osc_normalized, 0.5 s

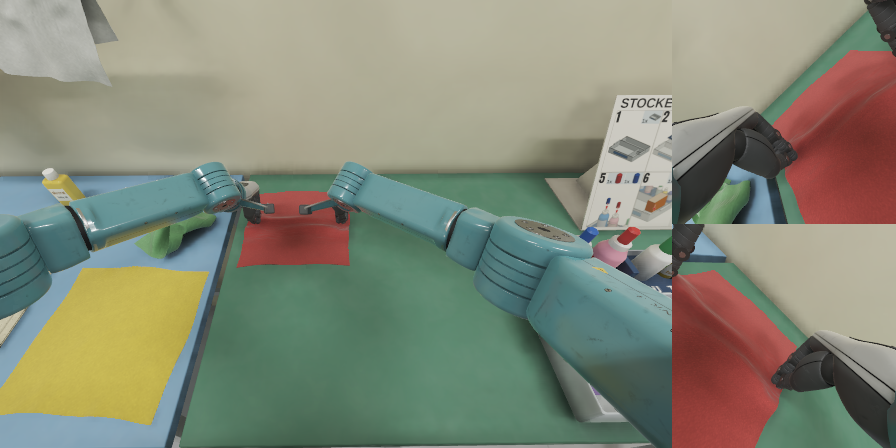R 631 -12 27, 0 0 -100, 100 2 0, 0, tips 10 48 124, 20 47 124, 4 56 127. L 628 192 30, 1 0 -100, -100 -3 -1, 0, tips 12 -46 121, 21 -45 124, 4 -54 124. Base. Head 0 49. Camera 134 0 576, 66 0 -75, 0 -100 0

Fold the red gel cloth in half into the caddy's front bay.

[-0.001, -0.003, 0.011, 0.000, 0.000, 0.000, -0.01, -0.007, -0.200, 0.010, 0.000, 0.170, 0.002, 0.000, 0.128, -0.002, -0.002, 0.002, 0.006, 0.000, 0.000, 0.000, -0.01, -0.006, 0.223, 0.042, 0.002, -0.204, 0.014, -0.002, -0.138, 0.012, 0.000, 0.000, 0.000, 0.000, 0.000]
